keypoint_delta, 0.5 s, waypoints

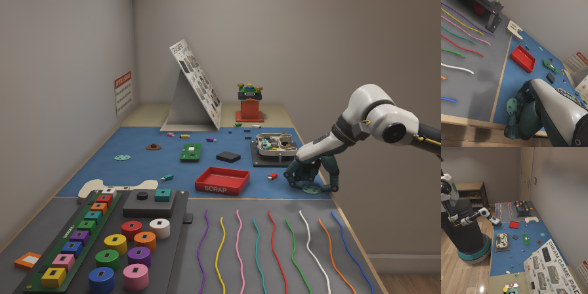R 197 376 836, 0 100 0, -96 0 29, 22, tips 17 21 106, 17 71 107, 6 44 72, -10 40 64, -21 39 58. Base. Camera 372, 0 31 95, 100 0 0

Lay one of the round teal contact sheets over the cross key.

R500491500495499501504499498t500501500i500497500m500500497r500500498l500501497 B500500500
